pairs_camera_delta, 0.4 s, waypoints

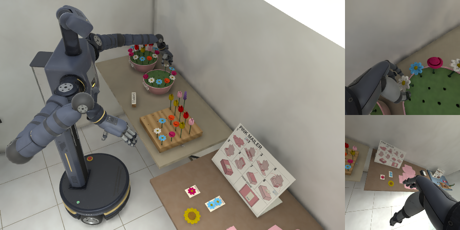R -210 94 1060, -7 71 70, 100 5 4, 96, tips 15 -12 123, 21 106 124, 4 106 125, -13 107 122, -28 104 102. L -48 -395 2125, -21 85 48, -83 10 -55, 31, tips 15 -15 125, 15 -77 126, 7 -45 62, -10 -43 56, -22 -42 51. Base. Camera 1321, 7 -71 -70

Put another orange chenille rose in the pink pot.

R: position x=+0 y=+0 z=+0 thumb thumb_x=+0 thumb_y=+0 thumb_z=+0 | L: position x=+0 y=+0 z=+0 rotation rx=+0.0 ry=+0.0 rz=-0.1 grip=+8 thumb thumb_x=+0 thumb_y=+5 thumb_z=+0 index index_x=+0 index_y=-6 index_z=+0 middle middle_x=+0 middle_y=+1 middle_z=+10 ring ring_x=+0 ring_y=+2 ring_z=+5 little little_x=+0 little_y=+3 little_z=+6 | base forward=+0 left=+0 turn_left=+0.0
